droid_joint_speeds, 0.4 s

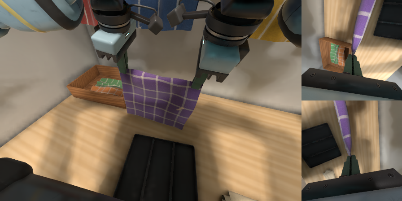R joints 143 23 -78 105 100 -101 0, 465 -52 280, 26 3 -97, 96 -11 25, 2. L joints 146 34 -83 105 98 -106 -25, 494 162 284, 27 13 -95, -96 12 -25, 2. Torso joints 342. Base. Head 12 45. Camera 215 17 445, 69 15 -71, 21 -98 0

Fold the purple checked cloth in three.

[-0.05, 0.01, -0.03, 0.06, -0.04, 0.04, 0.03, 1.00, 0.01, 0.02, -0.09, 0.03, 0.01, 0.08, 0.01, 1.00, 0.002, 0.000, 0.000, 0.000, 0.00, 0.00]
